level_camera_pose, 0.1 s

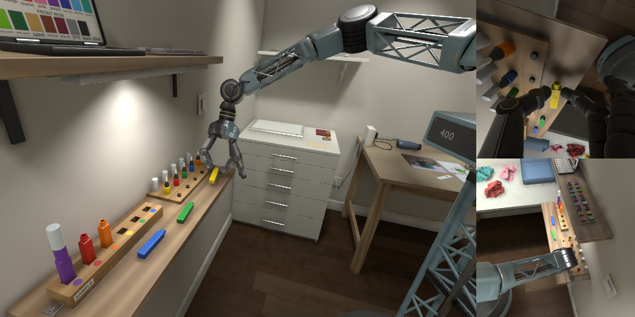R -52 399 805, -15 93 -32, 99 13 -7, 16, tips 0 -20 175, 30 96 175, 0 19 178, -30 103 174. Base. Camera 443, 3 41 91, 100 -7 0
R487600451485593468599513493016t500500500i500500500m500500500r500500500 B500500500

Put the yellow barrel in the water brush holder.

R483593442478596482597523508001t500504499i500503498m500495498r500508495
